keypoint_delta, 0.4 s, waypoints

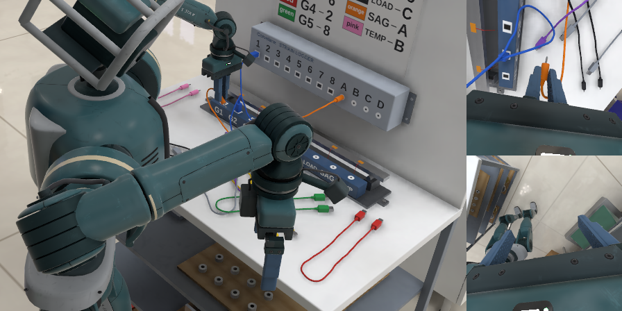R 104 679 749, 0 100 0, 5 0 -100, 110. L 47 953 1688, 5 100 -2, -71 2 -71, 13. Base. Camera 1090, 5 56 82, 100 -8 0

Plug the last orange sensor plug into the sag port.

L522488458483496556475497524 B500500500
